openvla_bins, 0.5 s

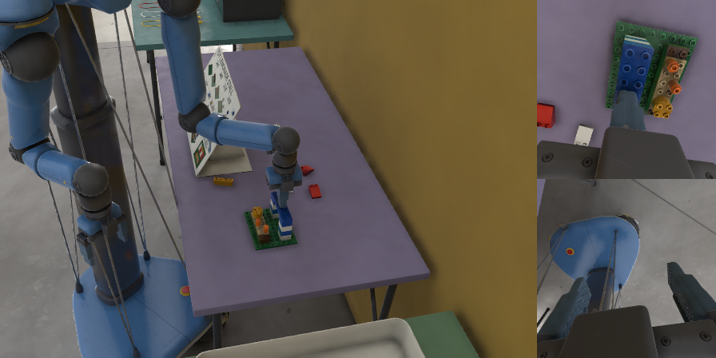R -405 171 1380, -4 76 65, -62 49 -62, 94. L 41 66 1627, -3 76 65, -97 14 -21, 0. Base. Camera 1969, 4 -76 -65

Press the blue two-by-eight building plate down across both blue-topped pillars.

128 128 128 128 128 128 255 128 124 124 128 128 128 0 128 128 128
